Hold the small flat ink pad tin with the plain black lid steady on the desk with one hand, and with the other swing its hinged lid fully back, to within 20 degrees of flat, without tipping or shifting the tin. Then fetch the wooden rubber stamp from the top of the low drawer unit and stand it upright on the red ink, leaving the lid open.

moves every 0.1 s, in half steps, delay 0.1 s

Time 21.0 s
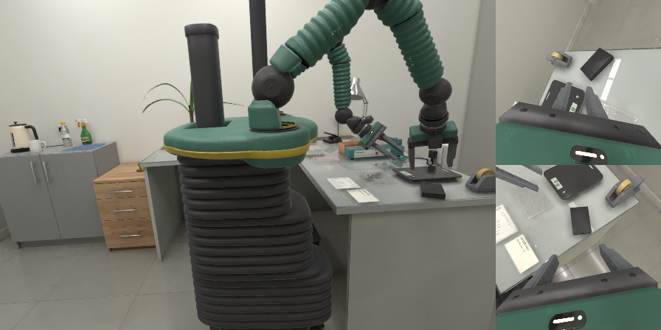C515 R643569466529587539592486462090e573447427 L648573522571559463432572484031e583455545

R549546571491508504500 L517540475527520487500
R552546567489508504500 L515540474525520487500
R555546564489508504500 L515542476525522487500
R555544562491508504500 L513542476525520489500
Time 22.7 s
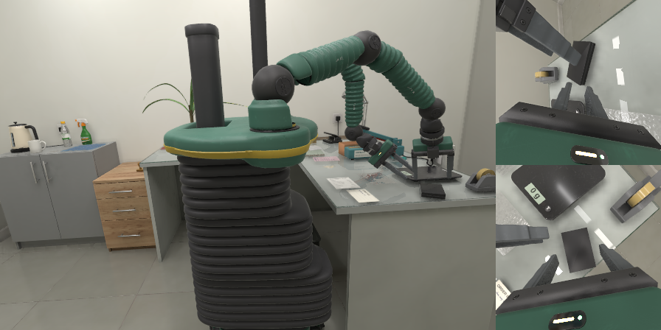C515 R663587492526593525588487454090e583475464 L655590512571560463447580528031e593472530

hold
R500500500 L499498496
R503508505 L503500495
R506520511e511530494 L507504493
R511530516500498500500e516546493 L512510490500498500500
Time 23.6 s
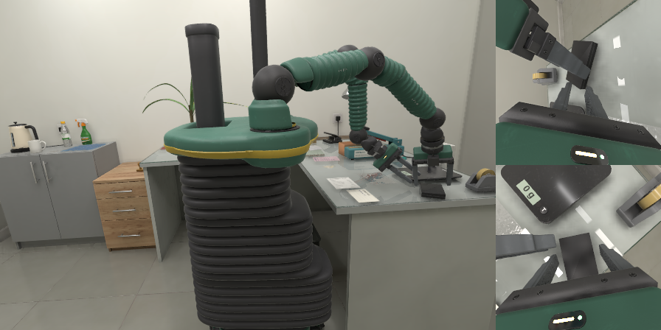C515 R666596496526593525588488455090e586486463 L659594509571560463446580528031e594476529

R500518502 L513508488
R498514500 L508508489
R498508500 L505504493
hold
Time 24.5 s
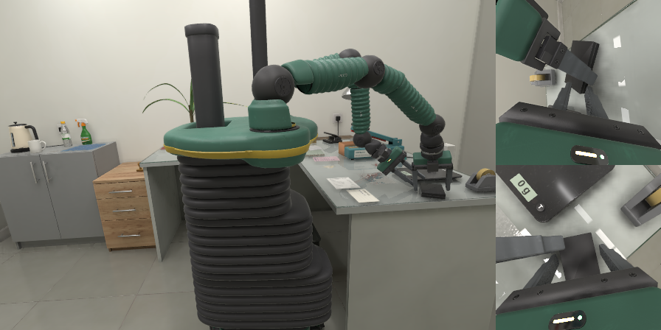C515 R666601497525593526589489455083e587492464 L662596507571560463446580528031e595479527

R503500496498500498493
L500498498
R498498498500500498493
hold
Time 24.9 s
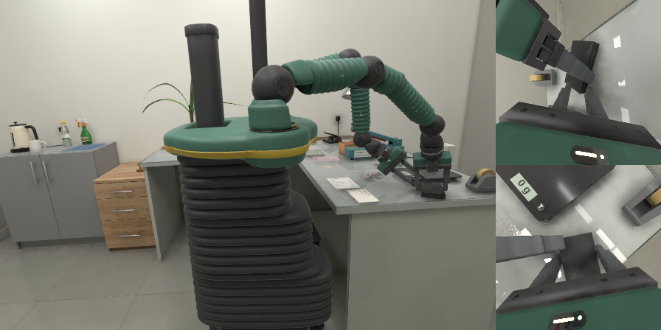C515 R667601497525593525589488455076e587492464 L662597507571560463446580528031e595479527

R498498498500500498493
hold
R498498498498500500493
hold
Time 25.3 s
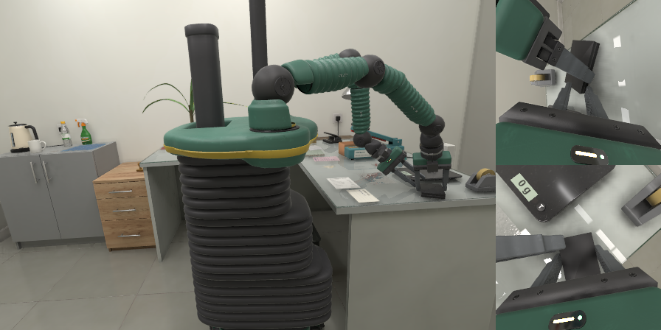C515 R666601497526593526589488455072e587491463 L662597507571560463446580527031e595479527

hold
R498504498 L505500495
R498506498500500500500 L512504492
R494508499 L512506492
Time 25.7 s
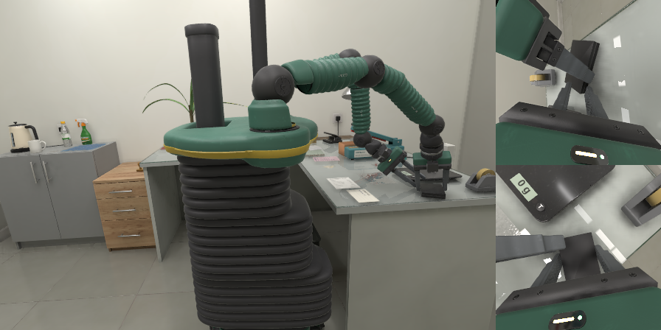C515 R667601497525593526589488455072e587492463 L663597507571560463446580527031e595480527

R489510502 L511502494
R487510504 L509498494
R485512505 L510496492
L510494492
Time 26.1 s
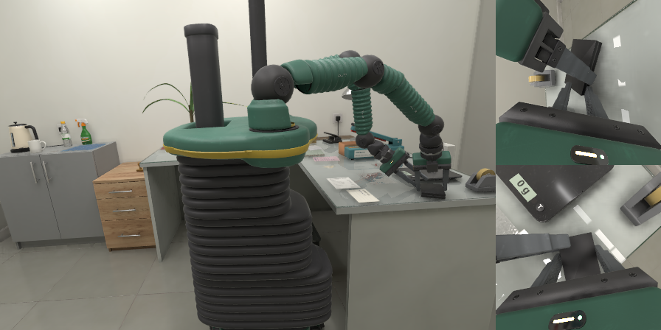C515 R667600497527593525588487454072e587491464 L664598506570561464446579528031e595481527

R484512507 L510490492
L509486494
L509482494
L507478493
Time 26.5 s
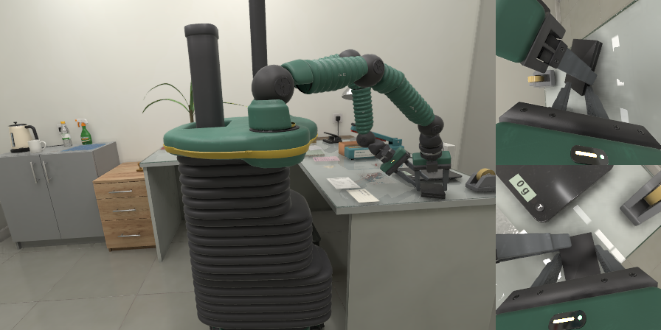C515 R667600497527593525588487454072e586491464 L664597506570562464445578529032e595480526

L507476493
hold
L510478490
hold
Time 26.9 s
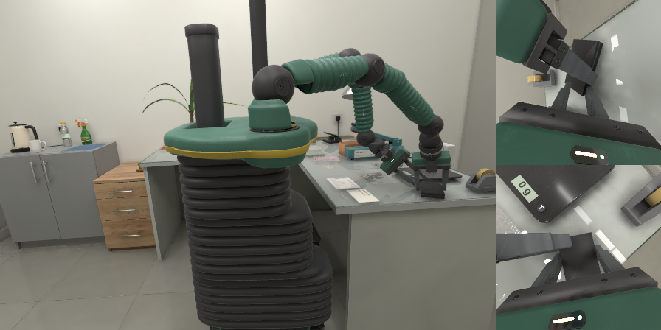C515 R666600497527593526588488454072e587490464 L664597507569563465444578529033e594479526

hold
R487516504498498502490 L510476490
L512476490
R485518503 L513474488
R485520503 L513474488
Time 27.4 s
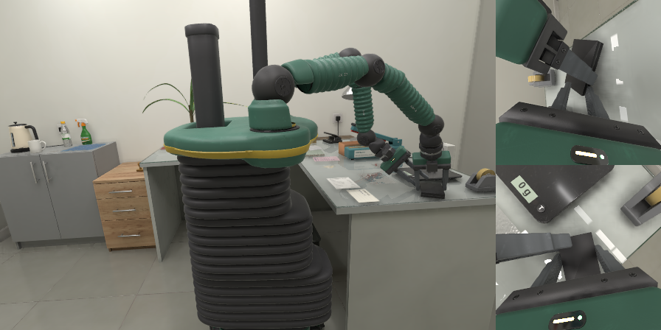C515 R667600497526593526588488454072e587491464 L664597507569563465444578530033e594478526

L513474488
R485522503
L513474488493500493506
hold
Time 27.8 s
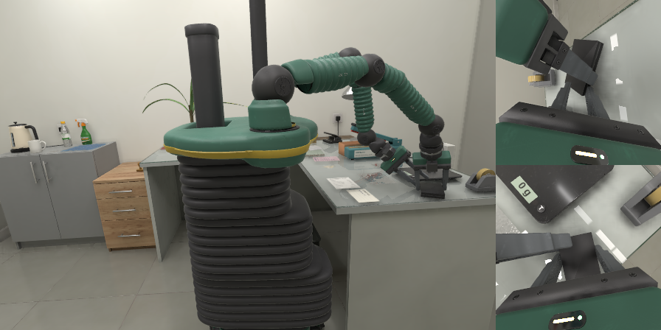C515 R667600497526593526588488454072e587491463 L664597507569563465444577530034e594478526

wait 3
R485524503 L513472488
R485526503 L513470486
R485530503 L513468486
L513468486
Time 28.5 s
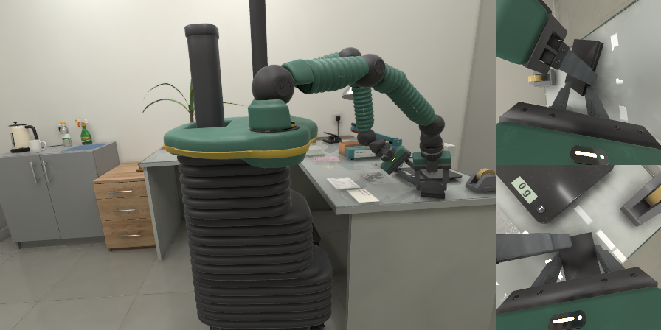C515 R667600497526593527588489454072e587491463 L664596507569563466444577530033e594478525

R483532503 L513468486
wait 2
R485534503 L513472488
R485536501 L511474488
R487536502 L508476489
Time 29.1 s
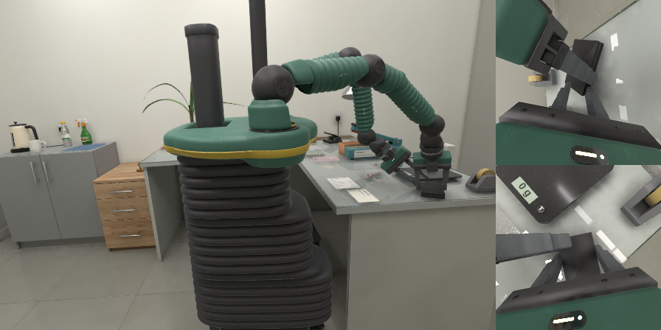C515 R667600497526593527588489454072e587491463 L664596507569563466444577530033e594478525

R488536500 L508474489
R490536500 L506474491
R492534498
hold
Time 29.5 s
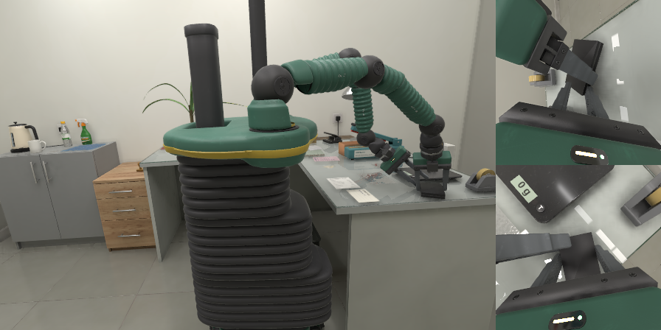C515 R667601497525593526588489454072e587493463 L665594506571561464446580528030e594477526

L502500500
hold
hold
hold
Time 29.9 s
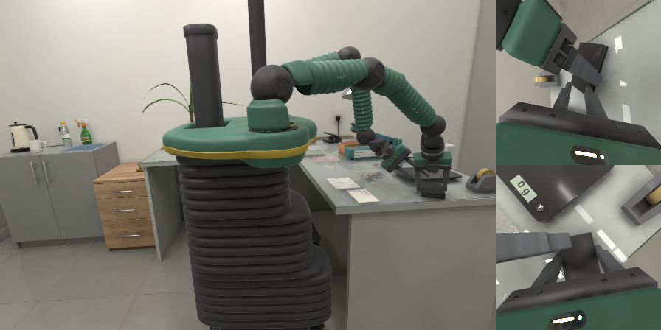C515 R667601497525593527588489454072e587494463 L665593506571560463447580527030e594478526

hold
L504500501
hold
L504500501
hold
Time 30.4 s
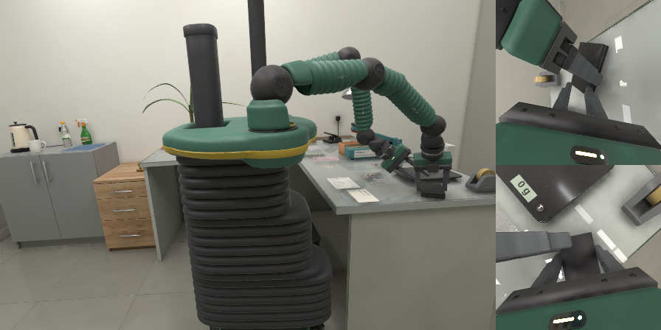C515 R667601497525593527588489454072e587494463 L665594506571560463447580527030e594478527

hold
R494520499 L495504505
R498510498 L486508509e502506509
R498506498 L488514508e503508507
R498504498 L496516501e504514503
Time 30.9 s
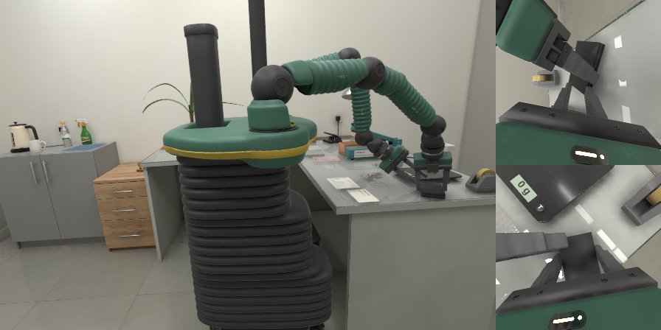C515 R667601497525593527588489454072e587493463 L663595507571560463447580527030e594478527

L500512498e504514501
L505508495e502510498
R496506499 L507502493e502508500
R494508501 L507500493
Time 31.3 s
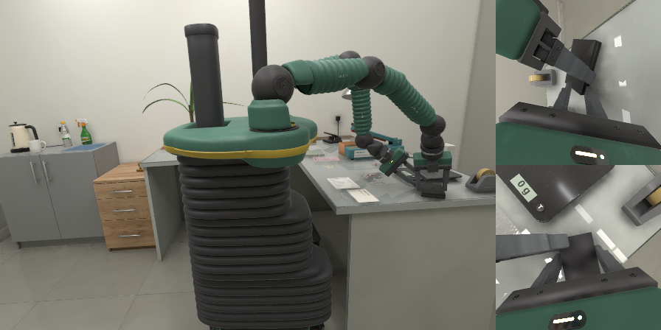C515 R667601497525593526588489454072e587492463 L664598507571560463447580527030e595481528

R491510502 L511498494
R489512504 L514496491
R487516504 L516490489
R487520506 L516484489
